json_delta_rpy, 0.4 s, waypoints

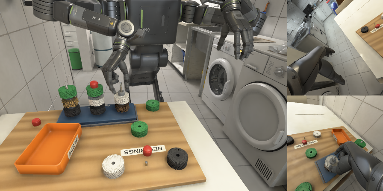R 463 -221 136, 28 19 -94, 57 -82 0, 29, tips 15 17 124, 15 77 125, 6 44 74, -9 40 66, -21 39 59. L 482 184 260, 0 0 -100, -100 0 0, 96, tips 15 12 123, 21 -106 124, 4 -106 125, -13 -107 122, -28 -104 102. Base. Camera 1025 -252 421, -85 18 -49, 20 98 1

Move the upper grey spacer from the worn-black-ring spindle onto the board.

{"right": {"position": {"x": -0.5, "y": -0.6, "z": -12.1}, "rotation": {"roll": 0.0, "pitch": 0.0, "yaw": -0.1}, "grip": 0.23, "thumb": {"thumb_x": 0.5, "thumb_y": 3.3, "thumb_z": -0.5}, "index": {"index_x": 0.5, "index_y": -5.3, "index_z": -0.5}, "middle": {"middle_x": 0.0, "middle_y": -0.3, "middle_z": -0.6}, "ring": {"ring_x": -0.1, "ring_y": -0.1, "ring_z": -0.2}, "little": {"little_x": 0.2, "little_y": -0.1, "little_z": 0.0}}, "left": {"position": {"x": -0.8, "y": 0.0, "z": -0.6}}, "base": {"forward": 0.0, "left": -0.1, "turn_left": 0.0}}
